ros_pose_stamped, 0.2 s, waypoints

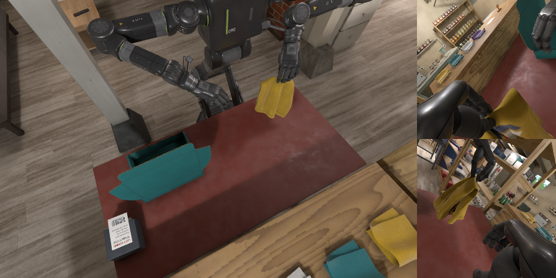R 332 -246 233, 20 24 -95, 61 73 31, 47, tips 16 16 124, 21 78 125, 4 78 126, -13 78 122, -28 80 109. L 379 12 291, 12 -8 -99, -82 55 -14, 0, tips 15 -37 125, 21 -52 126, 4 -50 127, -12 -47 122, -27 -49 109. Base. Camera 826 -492 932, -45 17 -88, 44 90 -5
right_pose: {position: {x: 0.3320, y: -0.2462, z: 0.2325}, orientation: {x: 0.336, y: 0.929, z: 0.147, w: 0.053}}
right_gripper: {position: 0.0470}
right_thumb: {thumb_x: 0.0155, thumb_y: 0.0161, thumb_z: 0.1241}
right_index: {index_x: 0.0212, index_y: 0.0780, index_z: 0.1254}
right_middle: {middle_x: 0.0037, middle_y: 0.0782, middle_z: 0.1256}
right_ring: {ring_x: -0.0125, ring_y: 0.0781, ring_z: 0.1217}
right_little: {little_x: -0.0276, little_y: 0.0804, little_z: 0.1090}
left_pose: {position: {x: 0.3794, y: 0.0121, z: 0.2905}, orientation: {x: -0.470, y: 0.880, z: -0.063, w: 0.035}}
left_gripper: {position: 0.0000}
left_thumb: {thumb_x: 0.0154, thumb_y: -0.0365, thumb_z: 0.1254}
left_index: {index_x: 0.0212, index_y: -0.0523, index_z: 0.1262}
left_middle: {middle_x: 0.0042, middle_y: -0.0502, middle_z: 0.1270}
left_ring: {ring_x: -0.0122, ring_y: -0.0473, ring_z: 0.1217}
left_little: {little_x: -0.0273, little_y: -0.0488, little_z: 0.1094}
base: {forward: 0.0000, left: 0.0000, turn_left: 0.000}

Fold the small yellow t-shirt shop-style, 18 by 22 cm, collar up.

right_pose: {position: {x: 0.3317, y: -0.2461, z: 0.2323}, orientation: {x: 0.336, y: 0.929, z: 0.146, w: 0.053}}
right_gripper: {position: 0.0469}
right_thumb: {thumb_x: 0.0154, thumb_y: 0.0162, thumb_z: 0.1241}
right_index: {index_x: 0.0206, index_y: 0.0782, index_z: 0.1247}
right_ring: {ring_x: -0.0130, ring_y: 0.0779, ring_z: 0.1214}
right_little: {little_x: -0.0270, little_y: 0.0803, little_z: 0.1093}
left_pose: {position: {x: 0.3751, y: 0.0191, z: 0.2973}, orientation: {x: -0.368, y: 0.927, z: -0.066, w: 0.025}}
left_thumb: {thumb_x: 0.0202, thumb_y: -0.0751, thumb_z: 0.1057}
left_index: {index_x: 0.0190, index_y: -0.0290, index_z: 0.1152}
left_middle: {middle_x: 0.0051, middle_y: -0.0370, middle_z: 0.1201}
left_ring: {ring_x: -0.0122, ring_y: -0.0471, ring_z: 0.1216}
left_little: {little_x: -0.0271, little_y: -0.0494, little_z: 0.1093}
base: {forward: 0.0005, left: -0.0005, turn_left: -0.001}
